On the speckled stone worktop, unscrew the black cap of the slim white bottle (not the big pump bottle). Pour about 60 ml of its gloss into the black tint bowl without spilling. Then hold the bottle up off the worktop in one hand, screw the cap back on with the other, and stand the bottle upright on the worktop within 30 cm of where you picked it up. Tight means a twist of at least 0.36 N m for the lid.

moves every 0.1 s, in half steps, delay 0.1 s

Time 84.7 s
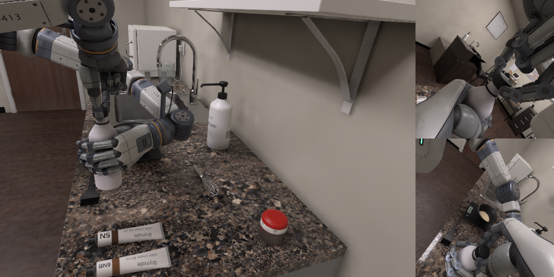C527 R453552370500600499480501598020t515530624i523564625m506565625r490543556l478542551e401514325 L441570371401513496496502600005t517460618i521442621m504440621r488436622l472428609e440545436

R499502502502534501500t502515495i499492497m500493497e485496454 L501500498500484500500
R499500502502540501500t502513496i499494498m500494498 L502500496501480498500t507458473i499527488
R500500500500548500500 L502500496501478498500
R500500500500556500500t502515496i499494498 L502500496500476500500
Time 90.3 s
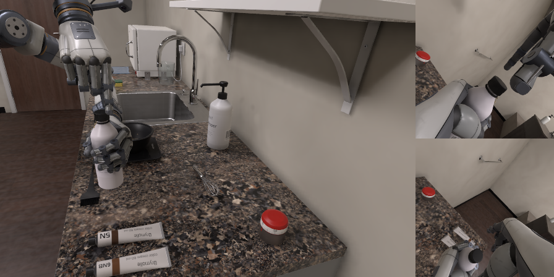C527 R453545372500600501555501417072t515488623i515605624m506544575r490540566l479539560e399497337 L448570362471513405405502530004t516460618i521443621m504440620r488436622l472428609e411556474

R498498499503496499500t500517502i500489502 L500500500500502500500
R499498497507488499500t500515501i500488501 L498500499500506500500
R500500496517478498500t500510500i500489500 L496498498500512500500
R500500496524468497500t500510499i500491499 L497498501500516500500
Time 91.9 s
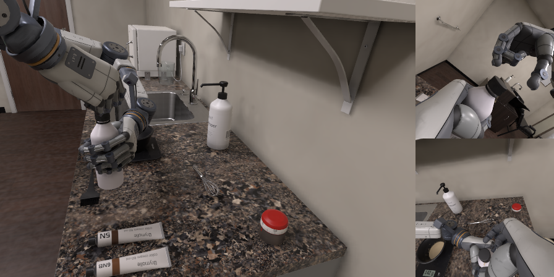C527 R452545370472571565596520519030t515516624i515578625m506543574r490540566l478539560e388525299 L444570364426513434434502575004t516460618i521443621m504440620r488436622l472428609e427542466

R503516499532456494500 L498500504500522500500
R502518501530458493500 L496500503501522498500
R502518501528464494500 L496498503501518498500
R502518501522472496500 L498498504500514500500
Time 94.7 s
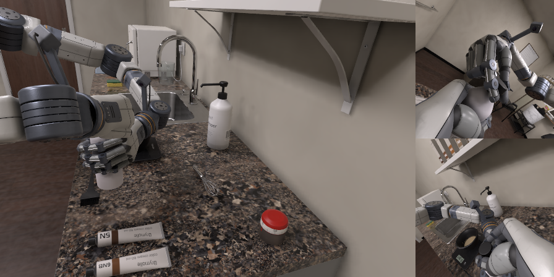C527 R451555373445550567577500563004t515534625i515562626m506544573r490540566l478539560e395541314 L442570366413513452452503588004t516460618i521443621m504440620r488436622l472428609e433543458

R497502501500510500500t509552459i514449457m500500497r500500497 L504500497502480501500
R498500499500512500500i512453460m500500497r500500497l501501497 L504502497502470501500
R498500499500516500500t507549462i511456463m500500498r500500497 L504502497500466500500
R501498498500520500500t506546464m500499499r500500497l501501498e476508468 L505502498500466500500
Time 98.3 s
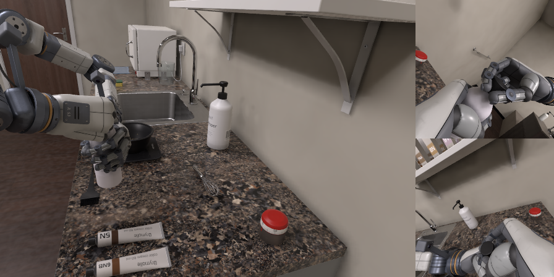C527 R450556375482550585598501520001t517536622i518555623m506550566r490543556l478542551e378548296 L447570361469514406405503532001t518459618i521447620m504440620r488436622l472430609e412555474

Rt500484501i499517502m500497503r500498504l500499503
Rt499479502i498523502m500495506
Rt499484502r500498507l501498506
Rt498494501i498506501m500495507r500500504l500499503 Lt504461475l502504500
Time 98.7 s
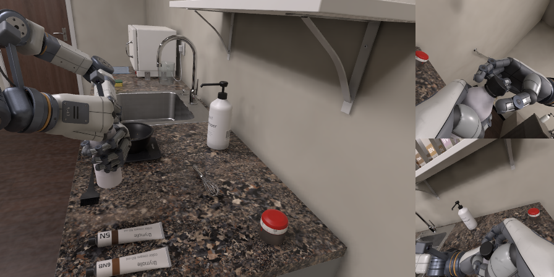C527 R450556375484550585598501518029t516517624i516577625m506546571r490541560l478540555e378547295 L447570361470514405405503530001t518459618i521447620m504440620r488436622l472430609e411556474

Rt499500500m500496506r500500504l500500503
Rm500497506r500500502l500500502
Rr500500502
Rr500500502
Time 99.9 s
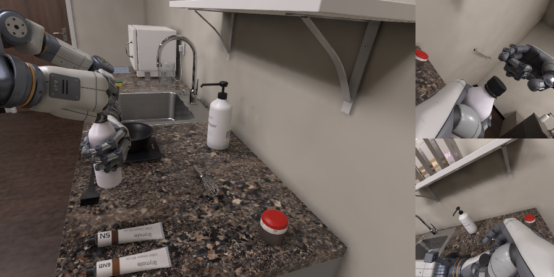C527 R452541367484550585598501519027t515517624i515576626m506543575r490540566l478539560e379540293 L448570361470514406405502530001t517459617i521447620m504440620r488436622l472430609e412555474

R504474484 L540504505500484500500
R503484490 L559506508500474500500
R502492496 L578508511498466499500
L588510512498462499500
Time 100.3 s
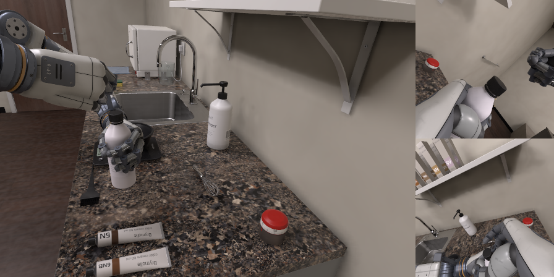C527 R452537365484550585598501519027t515517624i515576626m506543575r490540566l478539560e379539293 L458571362484514402401503516001t517459617i521447620m504440620r488436622l472430609e409561472

L593512512499458502500
L593512512499458502500
L594512510500458500500
L597510509500456500500
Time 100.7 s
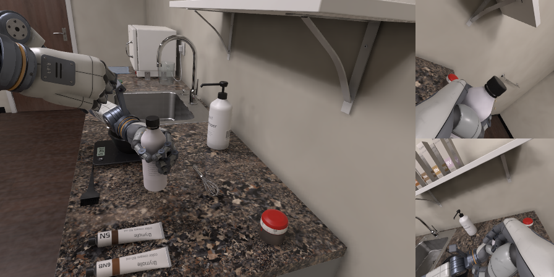C527 R452537365484550585598501519027t515517624i515576626m506543575r490540566l478539560e379538293 L480573365515513402401502485001t517459617i521447620m504440620r488436622l472430609e404575459

L597510509500456500500
L595514508498456499500
L588524507498460499500e502514377
L582536506499462502500
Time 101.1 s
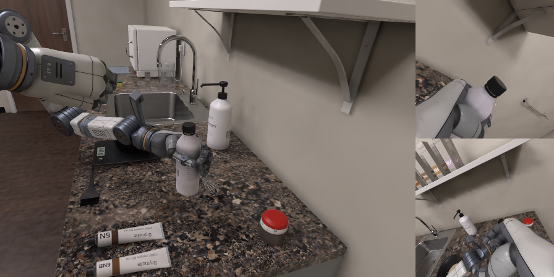C527 R452537365484550585598501519027t515517624i515576626m506543575r490540566l478539560e379538293 L505578368548512413412502452001t517459617i521447620m504440621r488436622l472430609e402585429

L562548502499472502500t505461477i498522490l501504500
L533558497500484500500
L514556498
L504546497
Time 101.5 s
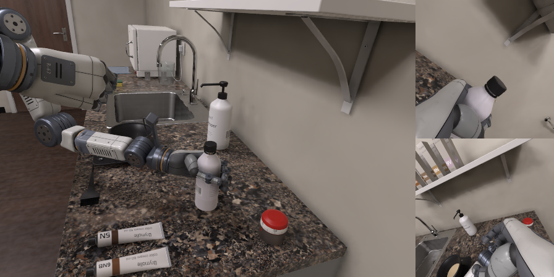C527 R452537365484550585598501519027t515517624i515576626m506543575r490540566l478539560e379538293 L515588369560511421420501440002t517459618i521446620m504440620r488436622l472430609e403583414

L500534500
L500518500
L500508500
L500502500
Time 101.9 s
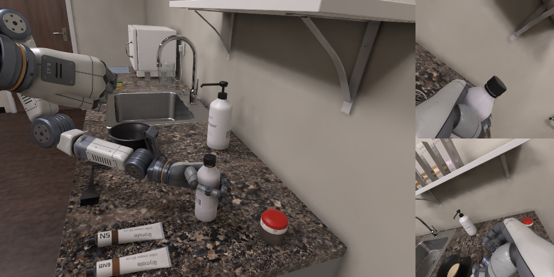C527 R452537365484550585598501519027t515517624i515576626m506543575r490540566l478539560e379538293 L515595368560511421420502440002t517459618i521446620m504440620r488436622l472430609e403583410

hold
hold
hold
L500502500
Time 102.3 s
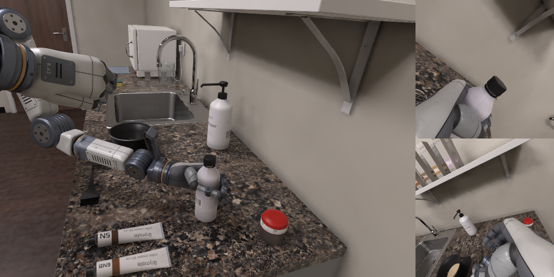C527 R452537365484550585598501519027t515517624i515576626m506543575r490540566l478539560e379538293 L515595368560511421420501440002t517459618i521446620m504440621r488436622l472430609e403582410

L500508500
L500512500
L500510500
L500512500
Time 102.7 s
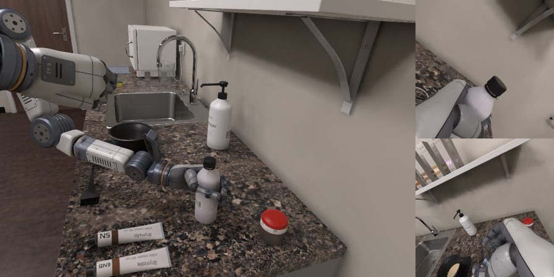C527 R452537365484550585598501519027t515517624i515576626m506543575r490540566l478539560e379538293 L515596368560511421420502440002t517459618i521446620m504440620r488436622l472430609e404582409

L500500500
hold
hold
hold
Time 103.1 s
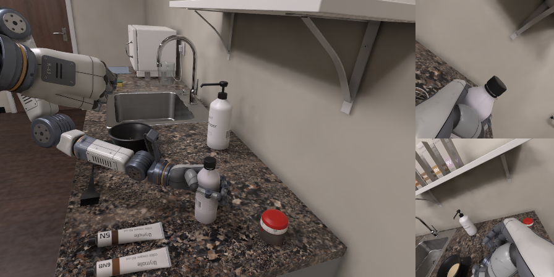C527 R452537365484550585598501519027t515517624i515576626m506543575r490540566l478539560e379539293 L515596368560512421420501440002t517459618i521446620m504440620r488436622l472430609e404582409

hold
hold
Lt502476489i499513495l501502500
Lt500498499i500501500l500501500
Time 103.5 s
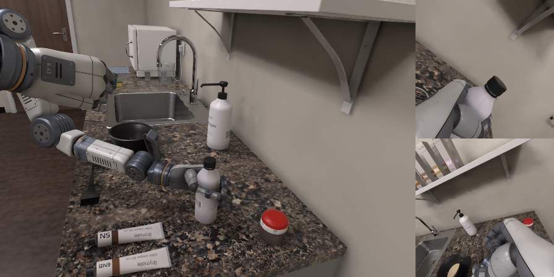C527 R452537365484550585598501519027t515517624i515576626m506543575r490540566l478539560e379538293 L515596368560512421420501440002t517460618i521446621m504440621r488436622l472430609e404582409

L500502500t500502500i500498500m500498500r500498500l500498500
Lt500502500i500497500m500496500r500495500l500496500
Lt499508502i500491502m500489502r500487500l499491500
Lt498526505i500472504m500476504r500482500l498479498
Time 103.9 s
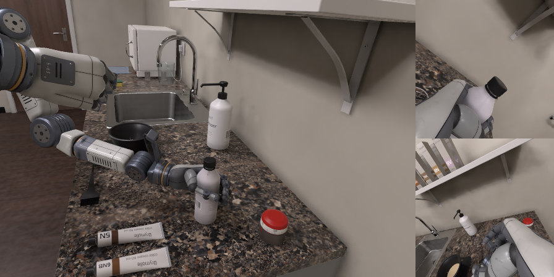C527 R452537365484550585598501519027t515517624i515576626m506543575r490540566l478539560e379538293 L515596368560512421420502440013t518467619i522440621m504437621r488433622l472426609e404582409

Lt497543503i500454501m500470505r500475501l498472493
Lt498544498i498456496m500474502r500477500l502483495
Lt499520499i499483498m500485500r500484499l503495498
Lt500501500i500503501m500493499r500492499l502502501
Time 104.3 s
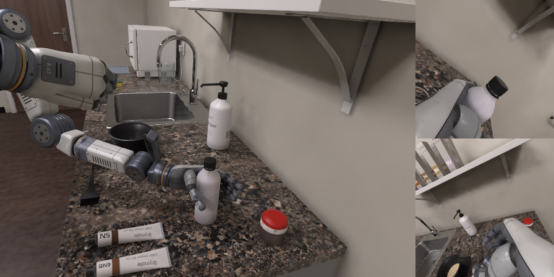C527 R452537365484550585598501519027t515517624i515576626m506543575r490540566l478539560e379538293 L515597368560512421420501440096t515512622i521392622m504405626r488404622l471400604e404582409

Lt500493502m500497500
Li500505502l500500501
Lt500498501
Ll500498499
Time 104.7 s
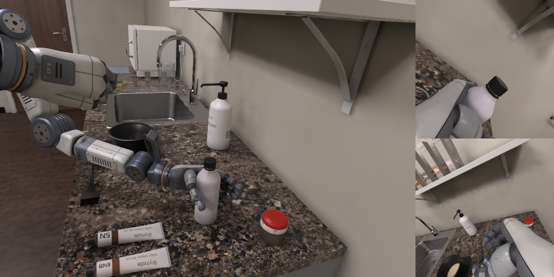C527 R452537365484550585598501519027t515517624i515576626m506543575r490540566l478539560e379538293 L515597368560512421420501440093t515507624i521399625m504400625r488399622l472401605e404582409

hold
hold
hold
hold
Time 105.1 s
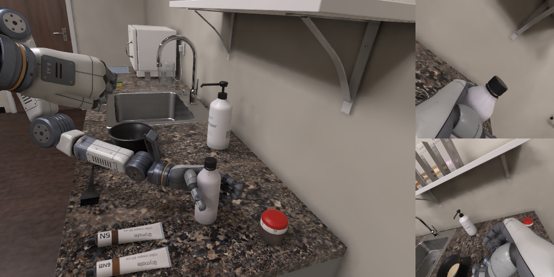C527 R452537365484550585598501519027t515517624i515576626m506543575r490540566l478539560e379538293 L515597368560512421420502440092t515506625i521400626m504400625r488399622l473402605e404582409

L496498507
L489494517
L478490529
L470486541
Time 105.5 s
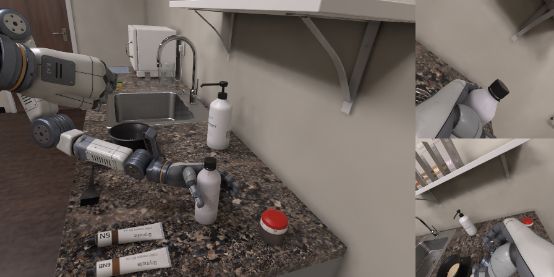C527 R452537365484550585598501519027t515517624i515576626m506543575r490540566l478539560e379538293 L513596371560512421420501440092t515506625i521400626m504400625r488399622l473402605e402583411

L463480551
L459472553
L460462551500500500500
L465456545
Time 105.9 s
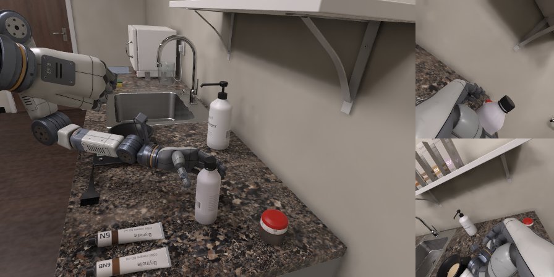C527 R452537365484550585598501519027t515517624i515576626m506543575r490540566l478539560e379538293 L505591382560512421420501439092t515506625i521400626m504400625r488399622l473402605e394588424

L473458535
L480464526
L486474518
L493484510
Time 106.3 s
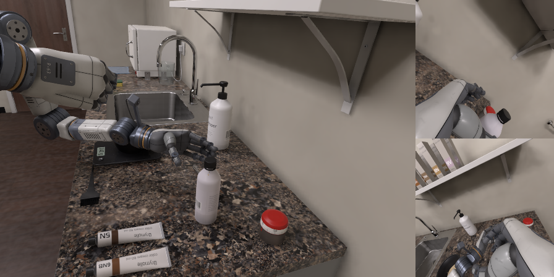C527 R452537365484550585598501519027t515517624i515576626m506543575r490540566l478539560e379538293 L499582389560512421420501439092t515506625i521400626m504400625r488399622l473402605e389589434

L497494505
L499498502
hold
hold
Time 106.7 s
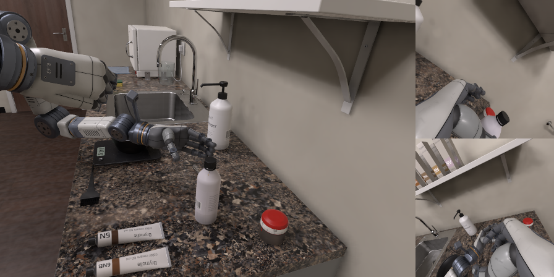C527 R452537365484550585598501519027t515517624i515576626m506543575r490540566l478539560e379538293 L498581390560512421420501439092t515506625i521400626m504400625r488399622l473402605e388589436

hold
hold
hold
hold
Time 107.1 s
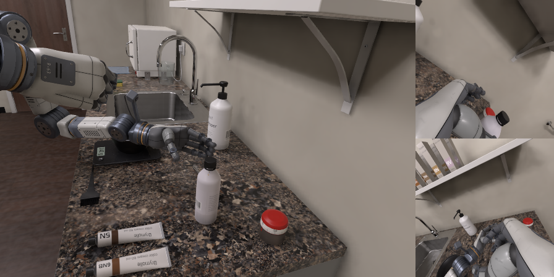C527 R452537365484550585598501519027t515517624i515576626m506543575r490540566l478539560e379538293 L498581390560512421420501439092t515506625i521400626m504400625r488399622l473402605e388589436

hold
hold
hold
hold
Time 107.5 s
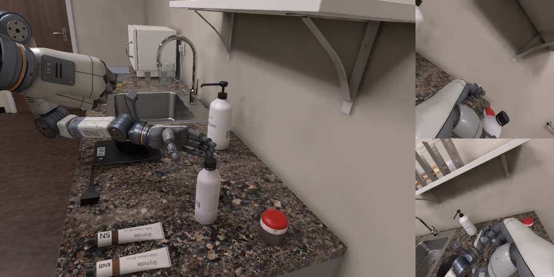C527 R452537365484550585598501519027t515517624i515576626m506543575r490540566l478539560e379538293 L498581390560512421420501439092t515506625i521400626m504400625r488399622l473402605e388589436

hold
hold
hold
hold
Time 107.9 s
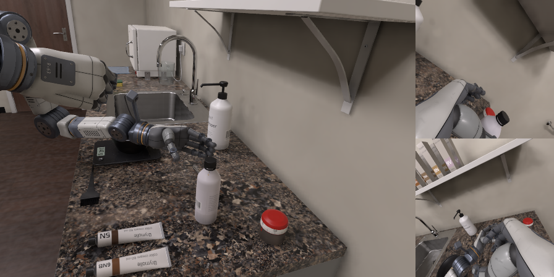C527 R452537365484550585598501519027t515517624i515576626m506543575r490540566l478539560e379538293 L498581390560512421420501439092t515506625i521400626m504400625r488399622l473402605e388589436

done
